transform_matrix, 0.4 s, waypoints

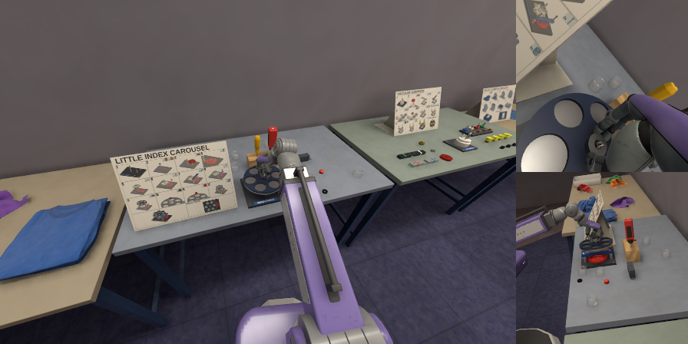R 621 93 101, 0 -4 -100, 87 50 -2, 23, tips 17 27 122, 25 65 123, 8 66 123, -8 28 64, -17 31 57. Base. Camera 40 165 644, 74 -6 -67, -8 -100 0
matrix: -0.501 0.866 0.000 0.621 0.865 0.501 -0.036 0.093 -0.031 -0.018 -0.999 0.101; gripper: 0.023; thumb: 0.017 0.027 0.122; index: 0.025 0.065 0.123; middle: 0.008 0.066 0.123; ring: -0.008 0.028 0.064; little: -0.017 0.031 0.057
base: 0.000 0.000 0.000

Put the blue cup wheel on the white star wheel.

matrix: -0.501 0.866 0.001 0.621 0.865 0.501 -0.036 0.093 -0.031 -0.017 -0.999 0.100; gripper: 0.009; thumb: 0.020 0.062 0.106; index: 0.021 0.047 0.117; middle: 0.006 0.048 0.115
